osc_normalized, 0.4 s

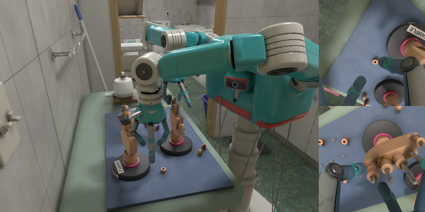R 400 5 199, -2 1 -100, 99 17 -2, 29, tips 0 -21 123, 92 0 113, 0 21 123, -94 0 111. L 569 192 169, 0 0 -100, 93 -36 0, 30, tips 0 22 123, 96 0 108, 0 -21 123, -96 0 108. Base. Camera 767 699 526, -37 -83 -41, -91 41 -1

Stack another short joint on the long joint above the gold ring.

[-0.043, -0.330, 0.038, 0.005, -0.010, 0.107, 0.45, 0.000, -0.018, -0.002, 0.014, 0.000, -0.009, 0.000, 0.022, 0.006, -0.004, 0.000, -0.007, 0.000, 0.000, 0.000, 0.000, 0.000, 0.000, 0.52, 0.000, 0.000, 0.000, 0.000, 0.000, 0.000, 0.000, 0.000, 0.000, 0.000, 0.000, 0.000, 0.000, 0.000, 0.000]
